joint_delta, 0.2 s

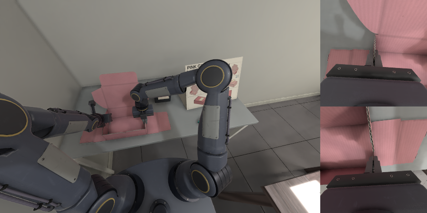R joints -16 44 26 97 -32 65 60, 389 18 48, -12 0 -99, -2 -100 0, 2. L joints -37 22 -50 130 -39 -7 28, 463 252 47, 62 -1 -78, -2 -100 0, 2. Torso joints 435. Base. Camera 46 -13 622, 61 -11 -79, -18 -98 0

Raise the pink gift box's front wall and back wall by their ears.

R497499496510491486507498 L487520473521512465491501 B500500500
